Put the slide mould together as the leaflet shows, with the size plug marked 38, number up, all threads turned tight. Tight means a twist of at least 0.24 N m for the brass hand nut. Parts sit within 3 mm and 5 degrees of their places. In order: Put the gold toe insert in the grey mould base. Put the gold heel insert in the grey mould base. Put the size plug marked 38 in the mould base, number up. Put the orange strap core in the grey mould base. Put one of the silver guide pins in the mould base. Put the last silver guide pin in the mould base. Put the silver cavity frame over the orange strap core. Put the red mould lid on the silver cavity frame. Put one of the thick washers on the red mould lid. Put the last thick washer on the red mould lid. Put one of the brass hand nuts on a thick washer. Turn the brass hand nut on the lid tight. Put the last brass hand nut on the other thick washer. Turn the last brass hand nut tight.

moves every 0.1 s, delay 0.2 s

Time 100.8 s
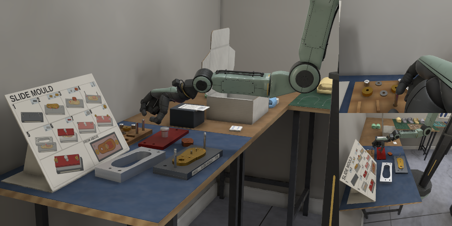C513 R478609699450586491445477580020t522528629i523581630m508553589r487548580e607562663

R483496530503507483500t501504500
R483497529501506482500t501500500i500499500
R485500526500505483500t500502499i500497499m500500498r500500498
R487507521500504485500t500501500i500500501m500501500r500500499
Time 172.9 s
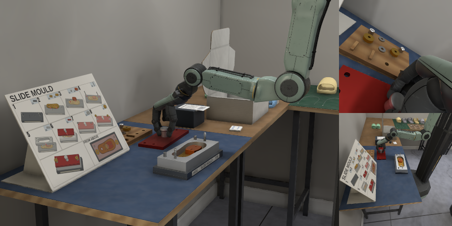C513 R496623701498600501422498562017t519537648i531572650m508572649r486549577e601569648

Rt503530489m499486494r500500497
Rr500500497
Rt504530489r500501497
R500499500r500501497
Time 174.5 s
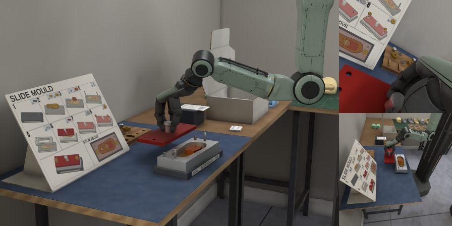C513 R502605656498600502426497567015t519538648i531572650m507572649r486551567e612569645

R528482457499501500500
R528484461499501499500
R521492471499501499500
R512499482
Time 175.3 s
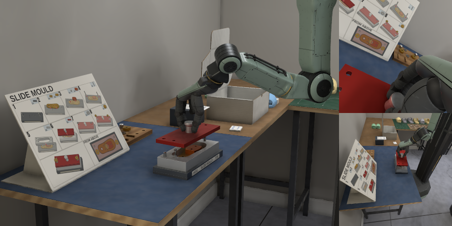C513 R518599632498600502428497569015t519538648i531572650m507572649r486551567e618569648

R500499500
R500500500500499500500t502530489i497483494
R501501500499498500500
R501501501499498500500
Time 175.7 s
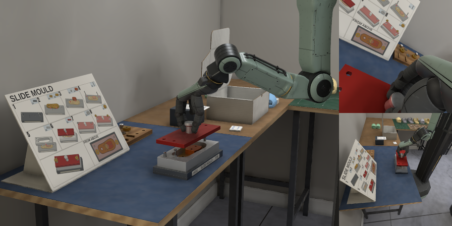C513 R518600632498600501427498569015t519538648i531572650m507572649r486551567e618569648

R501501501500498500500
R500500500500498501500
R500499500
hold
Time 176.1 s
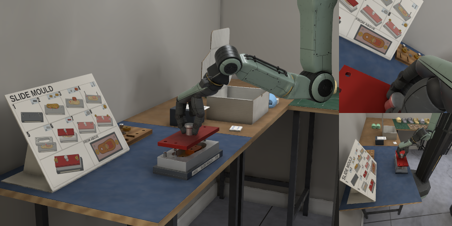C513 R518601633498600500426499567015t519538648i531572650m507572650r486551567e620569649

hold
R501499500500501500500
R501501499500502500500
R500503499
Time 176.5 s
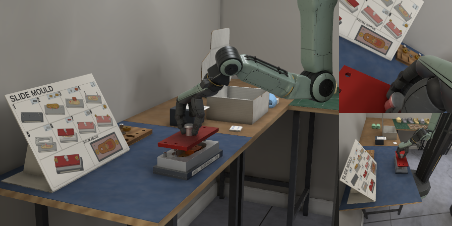C513 R518601633498600500425498567015t519538648i531572650m507572650r486551567e621569649

R500503500
hold
R501499500
hold
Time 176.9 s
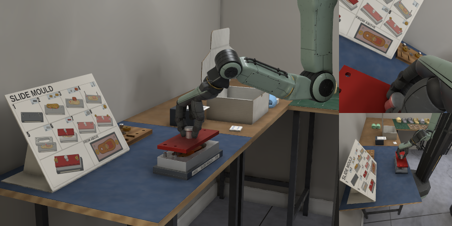C513 R518604632498600500426498568015t519538648i531572650m507572650r486551567e621569649

hold
R500501501
R500505502
R501505501500501500500
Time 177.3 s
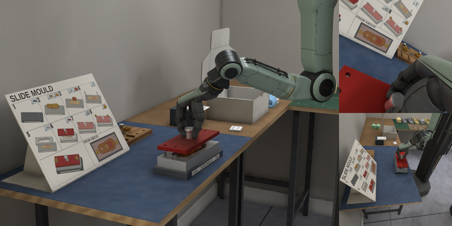C513 R518605632498600500426498568015t519538648i531572650m507572650r486551567e621569649

R501502501
R500501502
R500501502
R501500501
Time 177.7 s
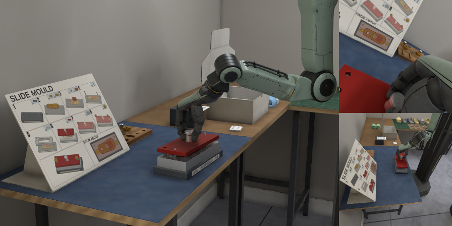C513 R518607633498600500427498568015t519538648i531572650m507572650r486551567e621569649

R501499500
R501499499t503529489i496482493m501486493
R501498498
R501498499
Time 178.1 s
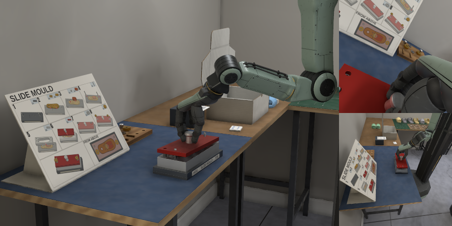C513 R518608633498600500427498568015t519538648i531572650m507572650r486551567e622569650

R500500501
R500503501
R500504501m499487494
R501502500
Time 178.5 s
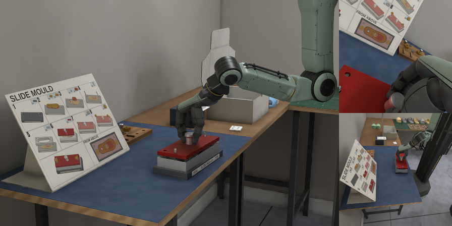C513 R518609633498600500427498568016t519537648i531572650m509572650r486551567e622569650

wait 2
R501499501
R501501501t502523492i498487495m500490495
Rt500508498i499495499m500497499
Rt500499500i500501500m500501500
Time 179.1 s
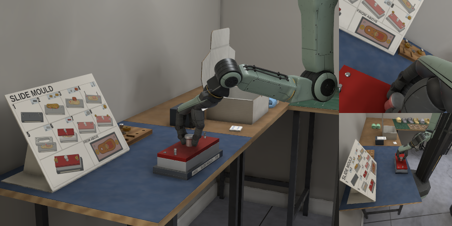C513 R518610633497600500427498568016t519537648i531572650m508572649r486551567e622569650

hold
Ri499501500m500501500
Rt500499500m500501500
Rt500497500i499502500m500503500
R500501500t500494500i500508499m500507500r500499504
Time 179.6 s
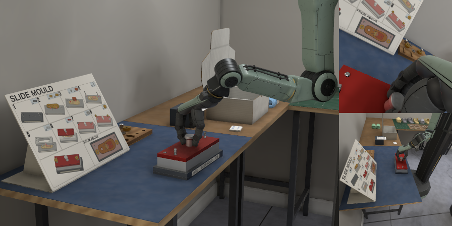C513 R518610633498600500427498568020t519535649i531575651m508574650r486551567e622569650

Rt500490500i500512499m500510500r500497507
Rt500485500i500512499m500511500r500498509
Rt500487500i500506500m500507500r500499507
Rt500490500r500500505
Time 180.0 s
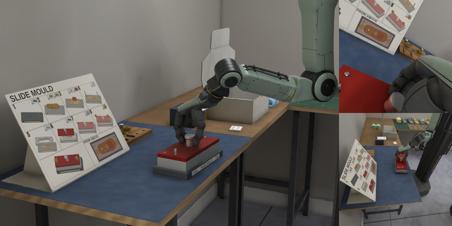C513 R518610633498600500427498568040t519527648i530586650m508585650r486549574e622569650

Rr500500503
Rt500497500
Rt500499500
Rt500501500
Rt500502500
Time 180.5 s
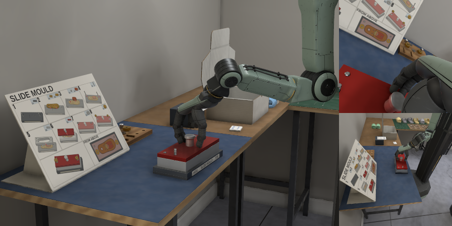C513 R518610633498600500427498568050t519519648i530588650m508588650r486549579e622569650

Rt500503501
Rt500503501
Rt500504500
R500499500t500504500
R500491500t500505500
R499481498500499500500
R494477487500495500500
R488479474500491500500
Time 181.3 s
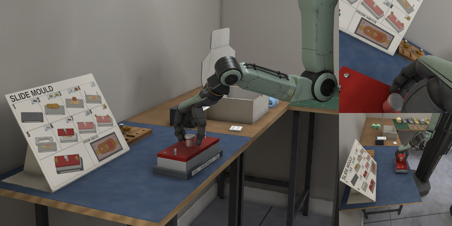C513 R518606632498600500427498568045t519524649i530588650m508588650r486549579e621569649

R483484464500488500500
R482491459500486499500
R482493458500484499500
R483493460500484500500
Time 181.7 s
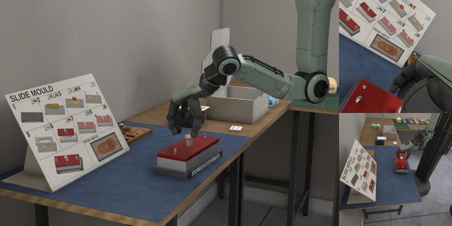C513 R512599618498600500416498554044t520525649i530588650m508588650r486549579e612569645

R483493461499484500500
R482494460499484500500
R481494459499485500500
R482493459499486500500
